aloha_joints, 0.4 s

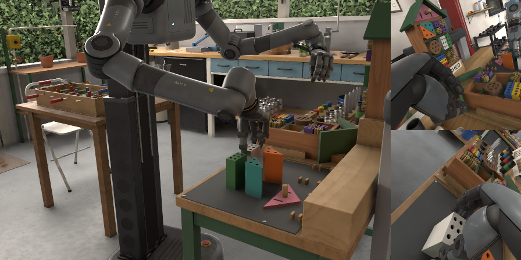R joints 5 55 -21 83 -85 66 96, 453 -273 87, 0 1 -100, 20 98 1, 59, tips 17 9 124, 27 85 125, 6 84 125, -13 40 66. L joints 18 33 0 89 93 -79 -44, 570 203 211, -7 -53 -85, -52 74 -42, 10, tips 17 -34 123, 25 -60 124, 6 -60 125, -14 -60 121. Torso joints 785. Base. Camera 702 -1224 441, -38 88 -29, 92 39 -3
[0.317, 0.569, 0.001, 1.551, 1.616, -1.371, -0.773, 0.10, 0.017, -0.034, 0.123, 0.025, -0.060, 0.124, 0.006, -0.060, 0.125, -0.014, -0.060, 0.121, 0.095, 0.957, -0.372, 1.456, -1.490, 1.143, 1.672, 0.61, 0.017, 0.009, 0.124, 0.027, 0.085, 0.125, 0.006, 0.084, 0.125, -0.013, 0.040, 0.066, 0.785, 0.000, 0.000, 0.000]

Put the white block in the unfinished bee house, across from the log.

[0.317, 0.569, 0.001, 1.551, 1.617, -1.372, -0.774, 0.10, 0.016, -0.034, 0.124, 0.024, -0.060, 0.125, 0.006, -0.060, 0.125, -0.014, -0.060, 0.121, 0.095, 0.957, -0.372, 1.456, -1.490, 1.143, 1.672, 0.42, 0.017, 0.014, 0.124, 0.027, 0.082, 0.124, 0.006, 0.080, 0.125, -0.013, 0.040, 0.065, 0.785, 0.000, 0.000, 0.000]
